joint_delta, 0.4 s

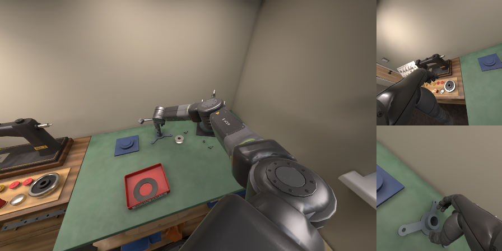R joints 78 37 -104 54 -121 42 -119, 656 -368 52, 0 -1 -100, 92 -38 0, 60, tips 15 9 124, 24 84 125, 6 85 125, -10 40 66, -22 39 60. L joints 111 37 -85 95 -103 86 -122, 530 147 418, 0 0 -100, -100 0 0, 96, tips 15 12 123, 21 -106 124, 4 -106 125, -13 -107 122, -28 -104 102. Torso joints 349. Base. Head -44 40. Camera 59 -60 650, 54 -53 -65, -69 -72 1

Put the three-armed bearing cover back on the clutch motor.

R499500500497499497500499t500500500i500500500m500500500r500500500l500501500 L500500500499500500500500 B500500500
